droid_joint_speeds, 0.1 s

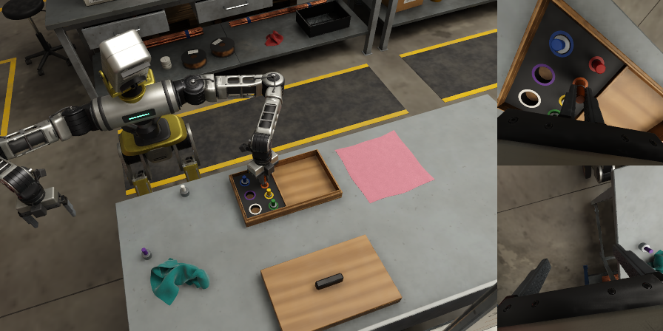R joints 112 70 -92 107 -77 106 -142, 390 -340 212, 0 0 -100, 0 100 0, 110. L joints 75 79 -77 111 -94 89 -126, 381 376 64, 0 0 -100, -38 92 0, 14. Torso joints 361. Base. Camera 1214 143 1238, -61 13 -78, 30 95 -8

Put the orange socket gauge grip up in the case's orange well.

[0.00, 0.00, 0.00, 0.00, 0.00, 0.00, 0.00, 0.00, -0.05, 0.00, -0.02, -0.01, -0.03, -0.06, 0.00, 1.00, 0.000, 0.000, 0.000, 0.00]
